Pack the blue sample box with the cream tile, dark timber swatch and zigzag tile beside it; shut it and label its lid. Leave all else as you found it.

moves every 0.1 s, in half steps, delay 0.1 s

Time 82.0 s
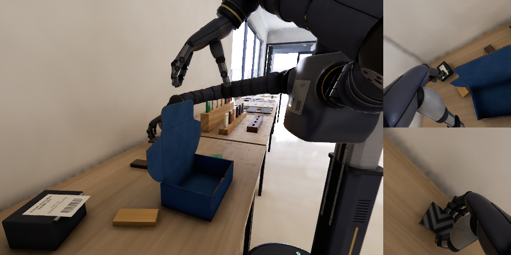C516 R455578491498600501403498523050t515514624i521578625m504578626r487576621l472574610e549521527 L507503367500600500598500481096t515512623i521394624m504394625r487393622l472396602e555494297

R564424458 L494462481500508500500
R572430450 L496480491
R572430450
R574432450
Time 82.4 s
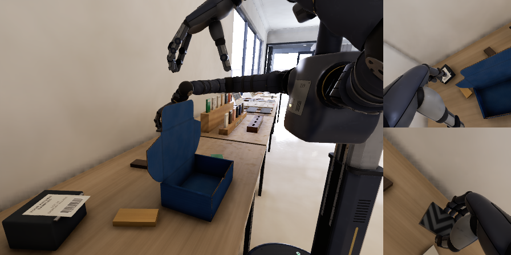C516 R470563481498600501403498523050t515514624i521578625m504578626r487576621l472574610e552515533 L506497365500600500597500478096t515512623i521394624m504394625r487393622l472396602e556494297

R578436449
R584446448e505472507
R588458448500498498500e503476504
R592474447e500486502
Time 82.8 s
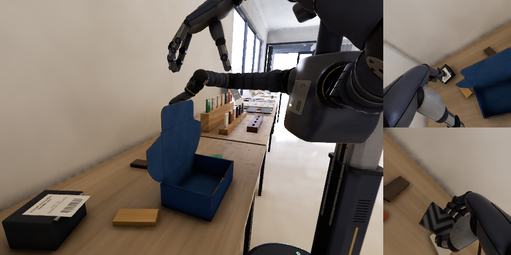C516 R487551470498600501403498523050t515514624i521578625m504578626r487576621l472574610e554510534 L506497365500600500597500478096t515512623i521394624m504394625r487393622l472396602e556493297

R598490448e495492495
R599506450t499524496e492500491
R597522454e487506486
R596536456
